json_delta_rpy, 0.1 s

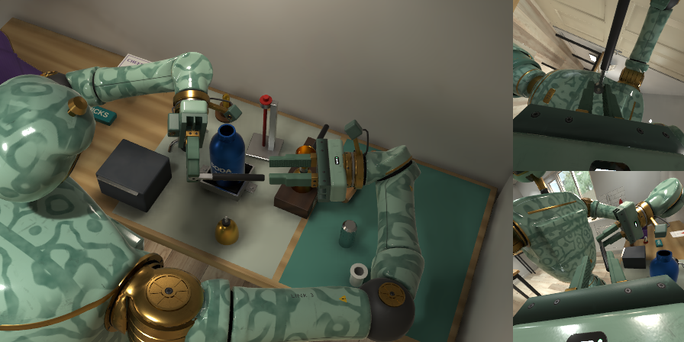R 432 -199 268, -55 83 -5, 83 54 -9, 30. L 356 -70 244, -77 -59 -25, -12 -25 96, 17. Base. Camera -157 -532 1188, 50 32 -81, 56 -83 2

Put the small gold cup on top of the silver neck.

{"right": {"position": {"x": 2.4, "y": -16.4, "z": -11.4}, "rotation": {"roll": -8.7, "pitch": 3.4, "yaw": -1.4}}, "left": {"position": {"x": 3.6, "y": -5.7, "z": -16.2}, "rotation": {"roll": 7.3, "pitch": -4.7, "yaw": 2.1}, "grip": 0.00}}
